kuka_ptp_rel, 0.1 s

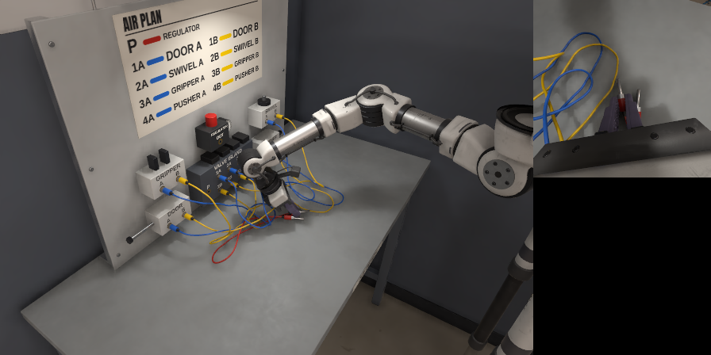R joints 25 92 -113 80 -78 102 -171, 713 40 846, -41 -40 -82, -70 71 0, 13. Torso joints 681. Base. Camera 288 804 1576, 47 -67 -57, -82 -57 0

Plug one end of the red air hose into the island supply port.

PTP_REL {A1 0.16, A2 0.34, A3 0.38, A4 0.03, A5 0.80, A6 0.44, A7 1.32}
GRIP(0.0)
